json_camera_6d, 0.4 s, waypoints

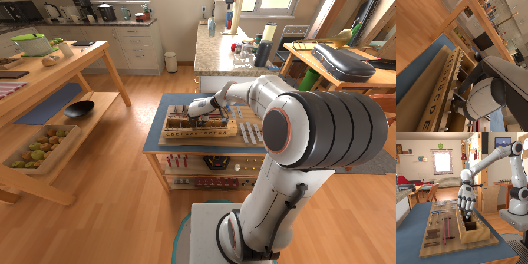R -8 -47 777, -7 46 89, -99 -12 -1, 8, tips 21 46 176, 22 87 178, 9 62 100, -14 57 88, -31 56 80. Base. Head 0 48. Camera 1349, 0 -67 -74
{"arm": {"position": [-0.008, -0.047, 0.777], "rotation": [-0.102, 0.881, -0.463, -0.993, -0.121, -0.012], "gripper": 0.008, "thumb": [0.021, 0.046, 0.176], "index": [0.022, 0.087, 0.178], "middle": [0.009, 0.062, 0.100], "ring": [-0.014, 0.057, 0.088], "little": [-0.031, 0.056, 0.080]}, "base": [0.000, 0.000, 0.000], "head": [0.001, 0.836]}

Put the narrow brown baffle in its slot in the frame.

{"arm": {"position": [-0.012, -0.078, 0.756], "rotation": [-0.098, 0.882, -0.462, -0.993, -0.118, -0.015], "gripper": 0.007, "thumb": [0.021, 0.046, 0.176], "index": [0.022, 0.087, 0.178], "middle": [0.009, 0.062, 0.106], "ring": [-0.014, 0.056, 0.092], "little": [-0.030, 0.056, 0.084]}, "base": [0.000, 0.000, 0.000], "head": [0.003, 0.837]}
